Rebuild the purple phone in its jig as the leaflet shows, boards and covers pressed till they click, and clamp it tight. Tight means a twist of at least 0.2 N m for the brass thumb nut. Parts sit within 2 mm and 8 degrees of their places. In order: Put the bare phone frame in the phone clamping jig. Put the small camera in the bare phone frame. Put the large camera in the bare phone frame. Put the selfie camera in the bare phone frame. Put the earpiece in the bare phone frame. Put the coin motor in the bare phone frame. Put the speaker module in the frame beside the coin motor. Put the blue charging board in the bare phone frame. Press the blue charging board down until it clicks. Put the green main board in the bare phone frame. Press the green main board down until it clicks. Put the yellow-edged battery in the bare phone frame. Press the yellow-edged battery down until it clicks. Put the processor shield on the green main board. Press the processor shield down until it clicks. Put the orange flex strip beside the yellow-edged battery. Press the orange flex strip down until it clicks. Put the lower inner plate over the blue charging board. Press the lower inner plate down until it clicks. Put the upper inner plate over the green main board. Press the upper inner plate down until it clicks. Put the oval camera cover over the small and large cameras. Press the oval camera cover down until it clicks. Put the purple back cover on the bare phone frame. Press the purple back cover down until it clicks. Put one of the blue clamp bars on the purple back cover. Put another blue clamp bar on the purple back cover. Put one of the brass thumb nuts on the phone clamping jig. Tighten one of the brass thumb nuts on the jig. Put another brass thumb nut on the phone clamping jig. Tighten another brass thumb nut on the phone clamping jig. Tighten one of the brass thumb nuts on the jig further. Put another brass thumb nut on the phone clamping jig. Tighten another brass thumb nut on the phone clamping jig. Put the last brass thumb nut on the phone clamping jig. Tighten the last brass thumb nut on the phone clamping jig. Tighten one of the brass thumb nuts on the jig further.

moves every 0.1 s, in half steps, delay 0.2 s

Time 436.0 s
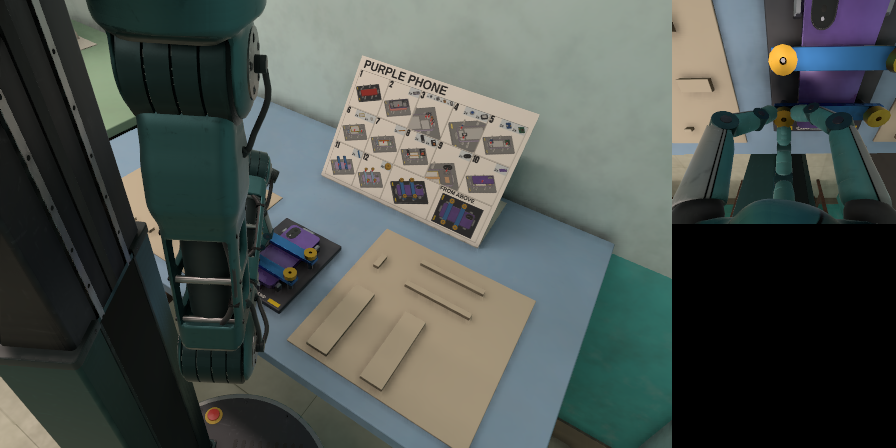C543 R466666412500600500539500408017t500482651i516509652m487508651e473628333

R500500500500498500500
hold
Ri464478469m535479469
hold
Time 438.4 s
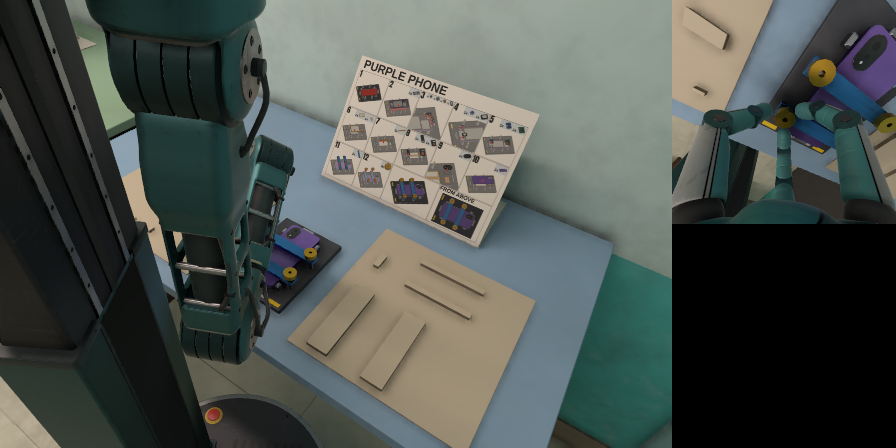C543 R466665413500600500592500461032t500476652i521512652m479512652e472629344

hold
R500500500
Rt500501500m501499500
Rt500506500i495497500m504498500
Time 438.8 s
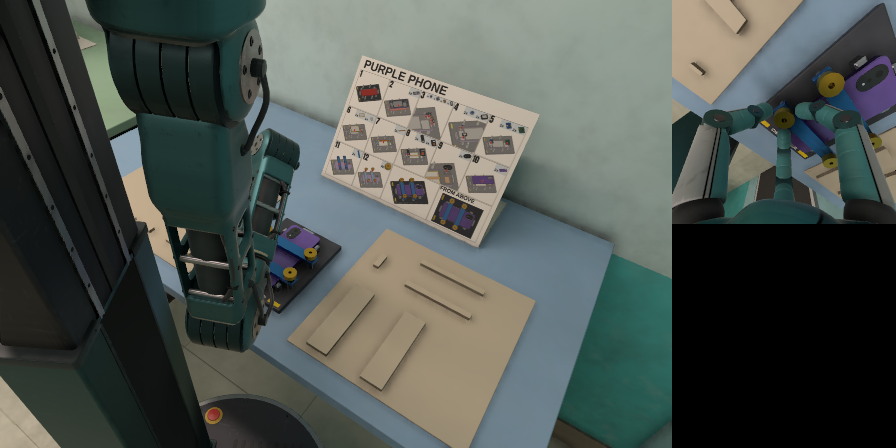C543 R467665413500600500596500471032t500476652i521512652m479512652e472629346

Rt500509501i492495501
Rt500504501i495497501m504497500
Rt500502500i499499500m504497500
Rt500505498i494497497m505497498
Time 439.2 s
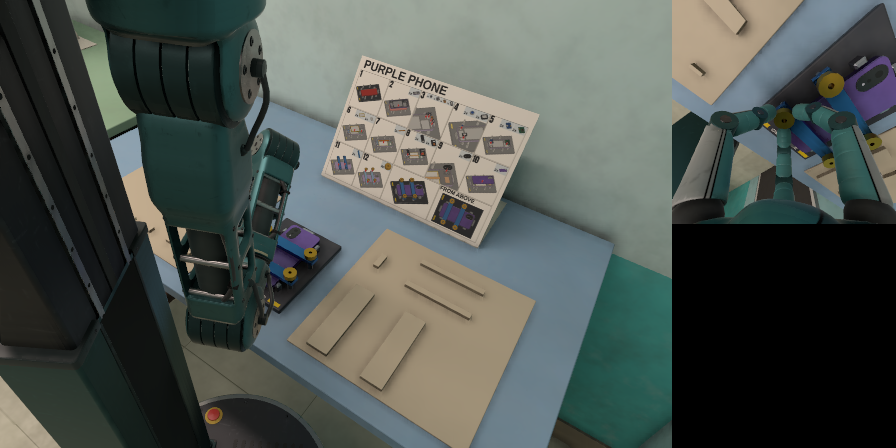C543 R467665413500600500596500471023t500481653i517510653m482510653e472629346

Rt500517492i480488488m519489489
Rt500523488i473484482m525485483
Rt500520490i476486485m522487486
Rt500519490i478487486m520488487
Rt500518491i479487487
Rm519489488
Ri479488487
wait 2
R498498499
hold
Rt500519490i478487486m520488487
Rt500521488i476485484m523487485
Rt500523487i473484482m525485483
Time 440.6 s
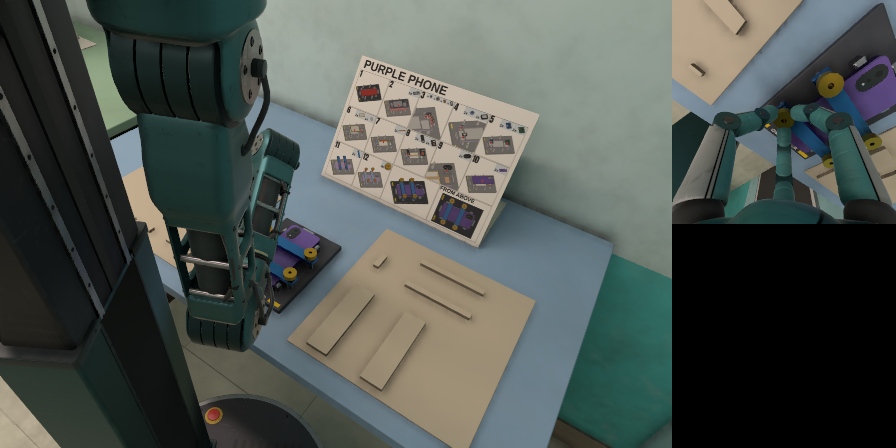C543 R467665413500600500596500471019t500483652i515509652m484509652e472629346

Rt500524486i472483480m527484481
R498498499500508500500i471482479
R498498499500524500500i472482479
R498498499500540500500
R498498499500546500500
R498498499500548500500t500524486i472482479m527484480
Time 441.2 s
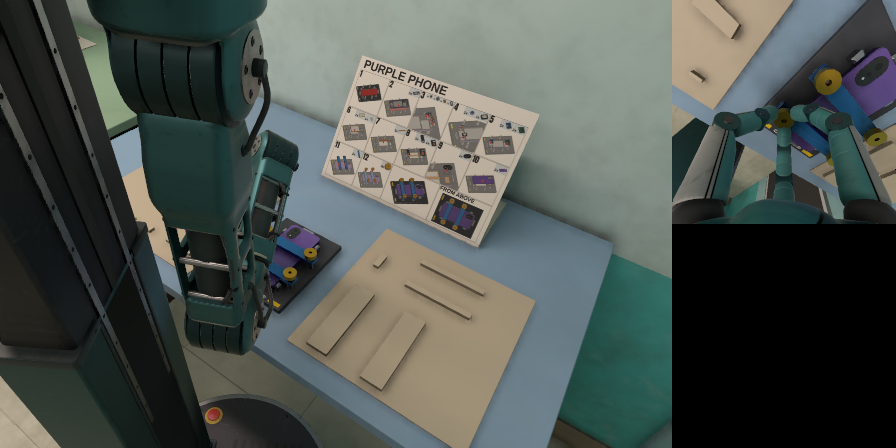C543 R467665413500600500590500457018t500483652i515509652m484509652e472629344

R500498500500548500500i471482479
R502498499500544500500i470481478
R502498499502532501500t500523486i468480476m527484480
R502498499502522501500i468480476
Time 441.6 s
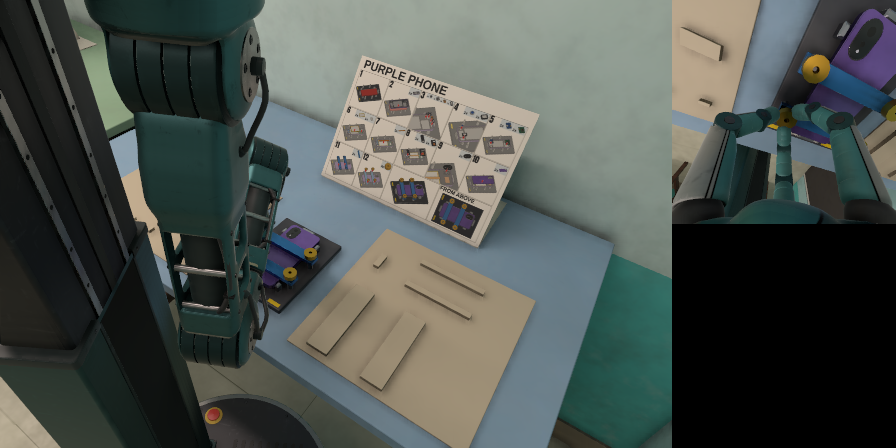C543 R466665413500600499572500430017t500485651i517510653m486508651e471629339

R502498499500518500500i467480476m528484480
R502498499500518500500i467480476
R502498499500518500500i467479476m528485480
R503498497500518500500i467479475m528485480
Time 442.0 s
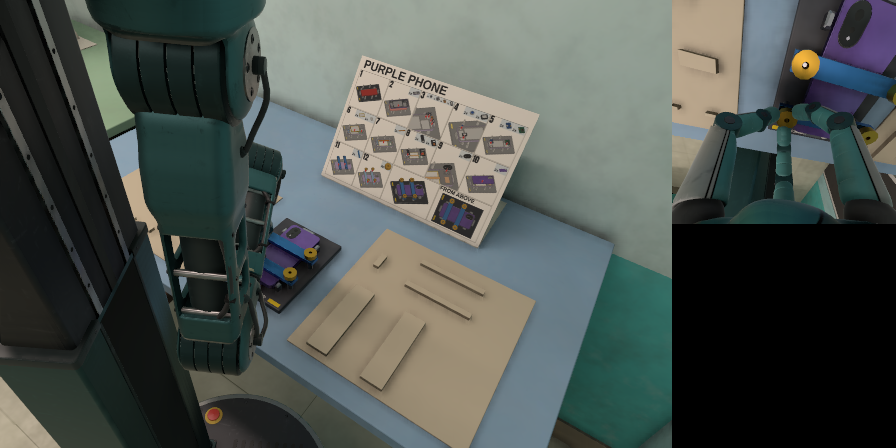C543 R466665413500600500562500422017t500485651i517510653m486508651e471628337

R503498497500518500500i467479475m528485480
R503498497500518500500t501523486i467479475m528485480
R503498497498518499500t501523486i467479475m528486480
R503498497498520499500t501523486i467479475m528486480
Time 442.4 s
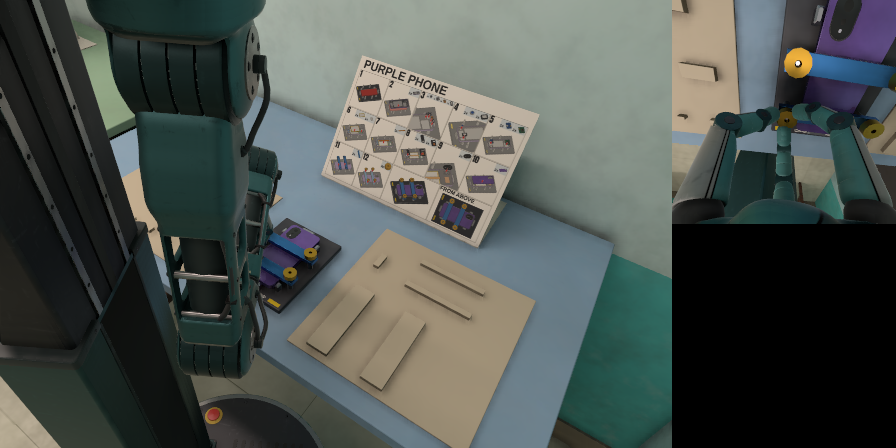C543 R466665413500600500554501416018t500485651i517510653m486508651e472628335

R503498497500520500500t501523486i467479475m528486480
R503498497500518500500t501523486i467479475m529486480
R500498494500518500500t501523486i468480474m531485478
R498500493500518500500t501523487i469480475m532484478
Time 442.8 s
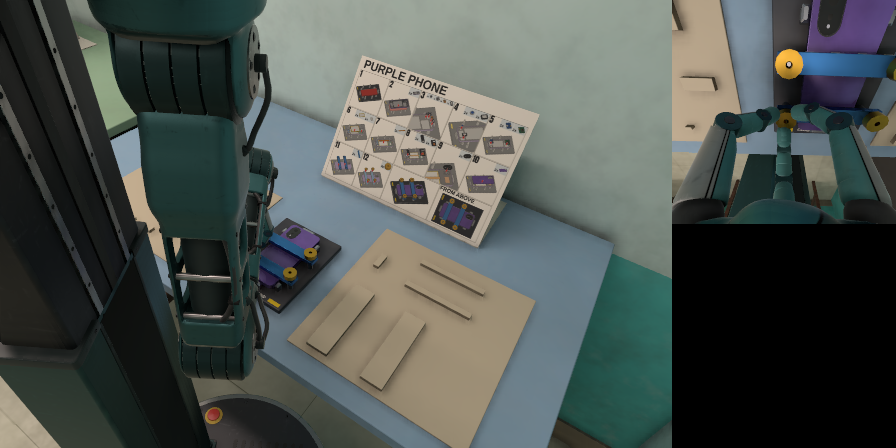C543 R467665414500600500543500410017t500486651i515509652m483510652e472628334

R498500493500518500500t501522487i469481475m532484478
R498498493498518501500t501523487i469481475m533484478
R497500495498518501500t501522487i469481475m533484478
R499500498500498500500t501523486i469481475m533484477
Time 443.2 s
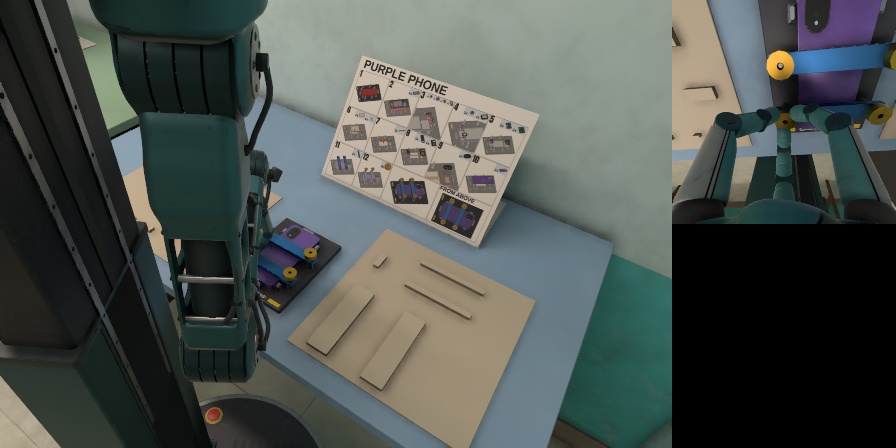C543 R467665413500600501533501406018t500485651i515509652m483510652e473628333

Rt501522486i469481475m533484477
Rm533484477
Rt501522487m533484477
Rt501522487m533484477
